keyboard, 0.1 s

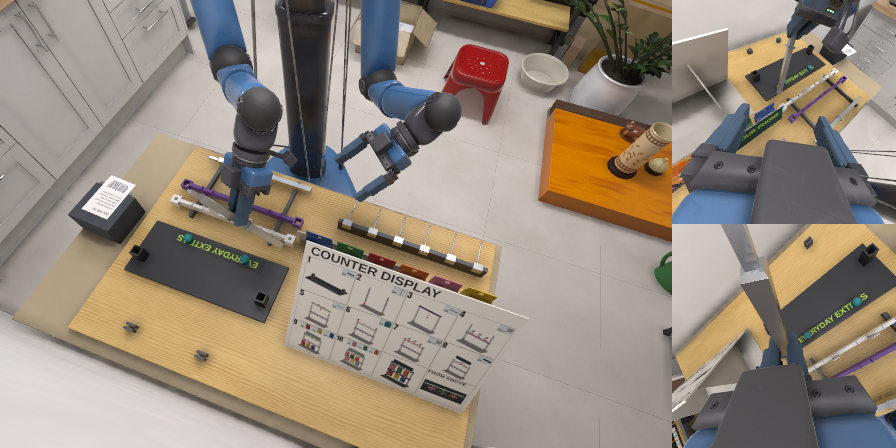R -163 669 376, -25 82 -52, -69 22 69, 13. L 67 652 473, -76 56 -33, -40 0 92, 94. Base. Camera 1763, 5 88 48, 100 -5 0

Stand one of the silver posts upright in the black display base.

R> d4 r4 s13 k1 q3 j3 x12
